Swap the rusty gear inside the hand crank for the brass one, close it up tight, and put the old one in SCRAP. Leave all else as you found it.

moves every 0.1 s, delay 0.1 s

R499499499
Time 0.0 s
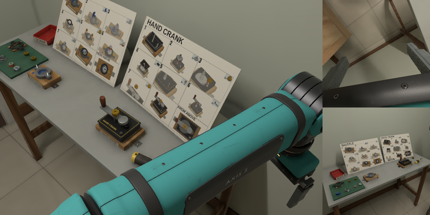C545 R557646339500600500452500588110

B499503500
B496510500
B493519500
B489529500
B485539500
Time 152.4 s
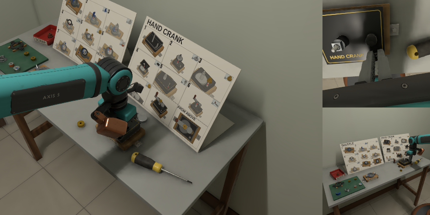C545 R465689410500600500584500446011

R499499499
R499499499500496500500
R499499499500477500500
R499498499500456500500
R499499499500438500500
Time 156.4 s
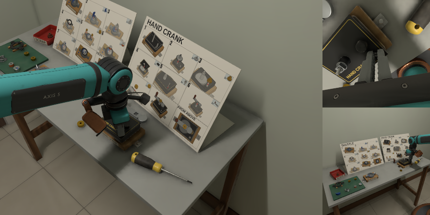C545 R465689410500600499531500405007

R499499499500560500500
R499499499500569500500
R499499499500572500500
R499499499500573499500
R499499499500574499500
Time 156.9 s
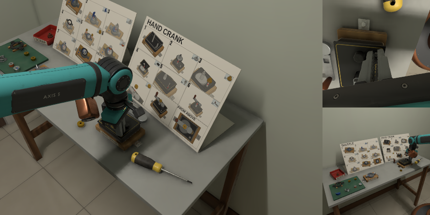C545 R465689410500600499454499411007

R499499498500574499500
R499499498501574500500
R499499498501574500500
R499499498500574500500
R498499498500574500500
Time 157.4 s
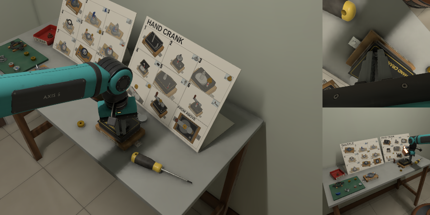C545 R466689410500600500401500489007

R498499498500574500500
R498499498500573500500
R498499498500573500500
R498499498499574500500
R497499498499574500500
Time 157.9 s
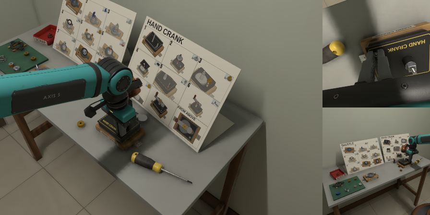C545 R466689410500600500436500577007

R497499498500574501500
R497499498500574500500
R497499499500570501500
R498499499499552501500
R498499499499531501500
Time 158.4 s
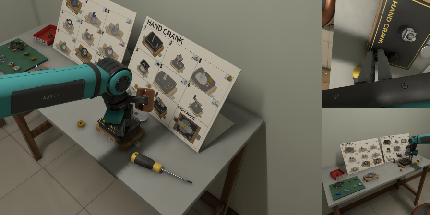C545 R466689410501600500526500597007

hold
hold
hold
hold
R498499499500500500510
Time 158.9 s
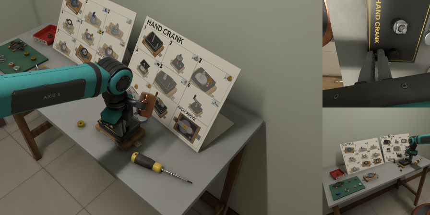C545 R466689410500600500543500590007

R498499499500500500507
hold
hold
R500497499
R500488499
R503478496499500498515
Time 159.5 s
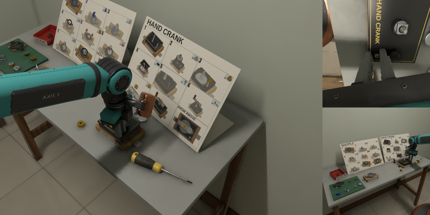C545 R465689410500600499544500590014

R514472485497501490500
R527471471493501480522
R540478458490502469500
R548487449488502463500
R549501449488502462500
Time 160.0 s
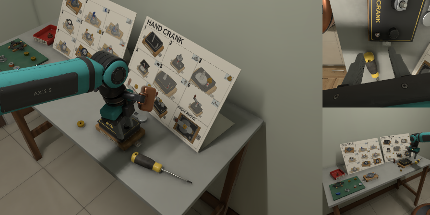C545 R472681403516599494544498590045

R545511454489501465500
R531518468492501475500
R518520481495500485500
R507515492
R502509496
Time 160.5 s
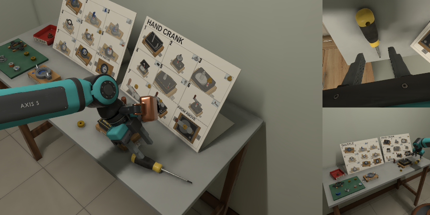C545 R487684388552583482544492589045

R500503498500500498500
hold
hold
hold
R498509501501500499500
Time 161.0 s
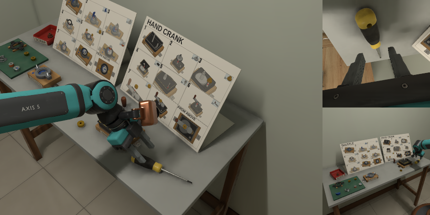C545 R488687387555582481544491589045

R496519503502500499500
R496527503503500499500
R496528503
R497525501
R498519500
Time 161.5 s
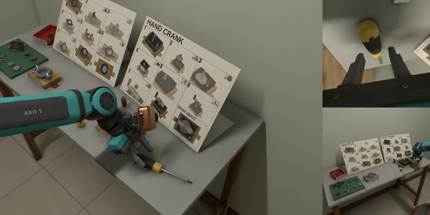C545 R487694388555581483544489589045

R499512500
hold
hold
hold
hold
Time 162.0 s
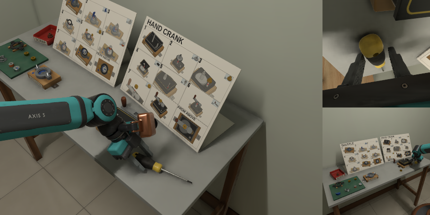C545 R487699388556581483544488589045

R499499499500500499460
R499499499500500499460
R499499499500500500462
hold
R500497500
R500489500
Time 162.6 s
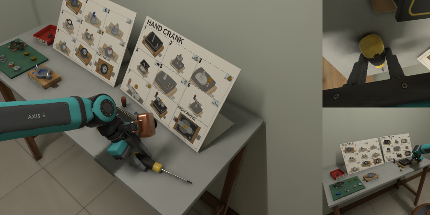C545 R487699388556581483544488589033

R500478500500499500500
R498462500497494500500
R497451502493488500500
R494445505488479501500
R493446507483472502500
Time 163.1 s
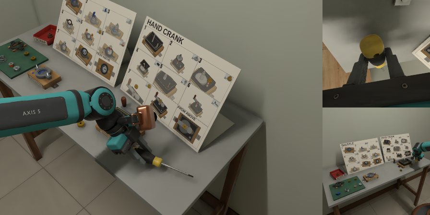C545 R487690388556581484540491591033

R492452508479466502500
R491458508477464502500
R491463508476463502500
R491467509476463502500
R491470509475463502500
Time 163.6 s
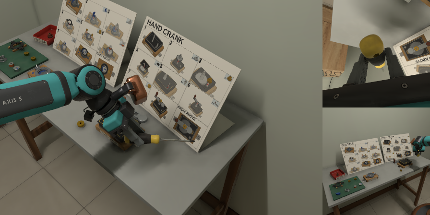C545 R484672391560579487499517599033

R491473509475463501500
R491475509474463501500
R491476509474463500500
R491477509474464500500
R491478508474464499500
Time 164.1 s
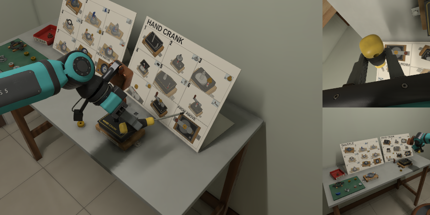C545 R481662395564577492453547575033

R491479509473465499500
R491480509473465499500
R491481509472465499500
R491482509472466498500
R490482509471466497500
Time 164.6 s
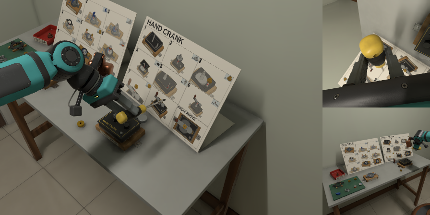C545 R477655399568574496429566525033

R491483508471466497500
R491484509471466497500
R491485509471467497500
R491485509471467496500
R491486509470468496500
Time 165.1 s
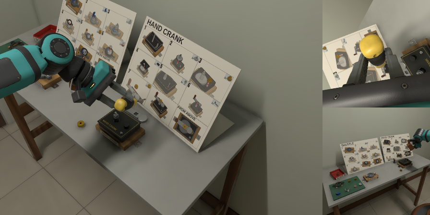C545 R474648402571570500434567466033

R490486509470468496500
R490487509469468495500
R491488509469468495500
R491490509469469494500
R491491508469469494500
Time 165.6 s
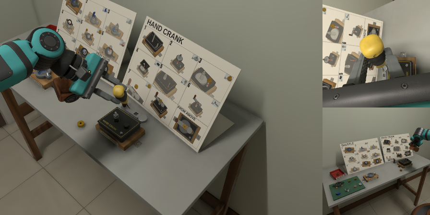C545 R471644406575566504463546419033

R491493508469470494500
R491496508471472494500
R492501507474476494500
R494507505482483496500
R496512503489490497500
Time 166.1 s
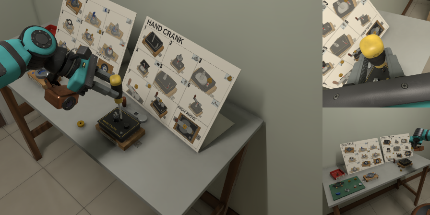C545 R468642409578563508502510401033

R498515501
R499516500
hold
hold
R499502499
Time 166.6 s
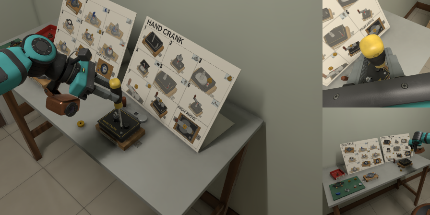C545 R467647410579561508511500401033

hold
hold
hold
R497500498
R496502498
R496503498
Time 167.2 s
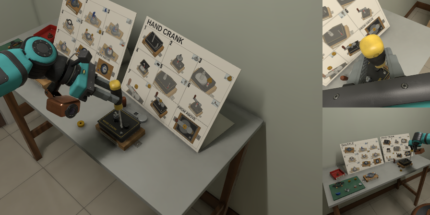C545 R467648410578561508511500401033

R497504499
R498504499
R498504499
R499504499
R499503499
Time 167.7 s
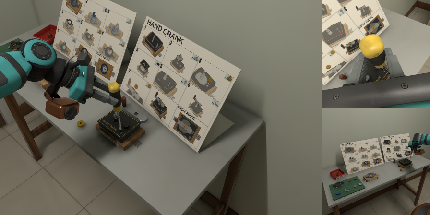C545 R466650410578561508511500401033

R499503500
R499503500
R499504500
hold
hold
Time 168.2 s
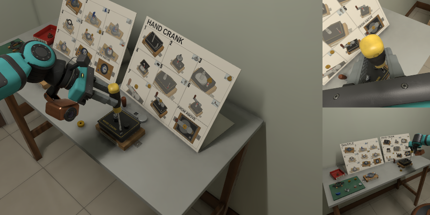C545 R466651410579561508510500401033

hold
hold
R500504500499506501500
R500504500499513502500
R500504500499518502500
R500504500500521501500
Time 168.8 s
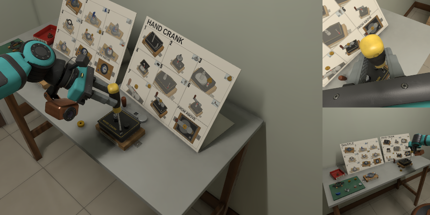C545 R466651409579561505506500400033

R500504499500522501500
R500504499500522501500
R500503499501522501500
R500503499501522501500
R499503499501522500500
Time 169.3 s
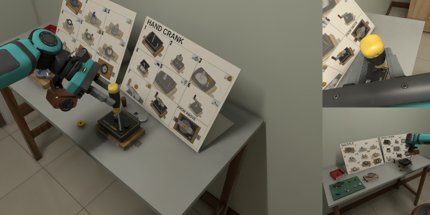C545 R466651409577561482478500402033

R499503499501522500500
R499503499500522500500
R500502499500522501500
R500502499500522501500
R500502499501522500500
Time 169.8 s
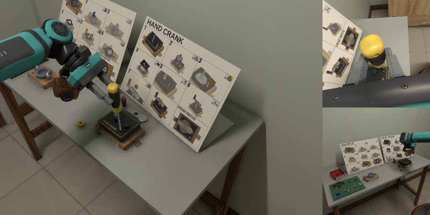C545 R465651410569561461451500413033

R499502498501523500500
R499502498501523500500
R500502498501523500500
R500502499501523500500
R500502498500523499500
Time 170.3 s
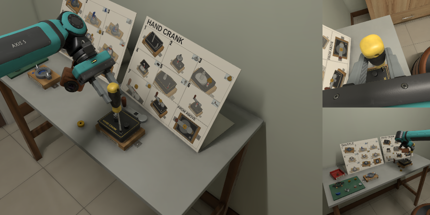C545 R465651410555562444429499430033

R499502499500523499500
R499502498500523499500
R500502498501522500500
R500502498501517500500
hold
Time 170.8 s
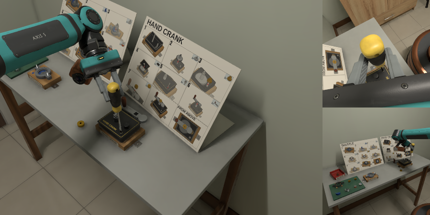C545 R465651410537561430412500452033

hold
hold
hold
R500494498
R500486497501502499500
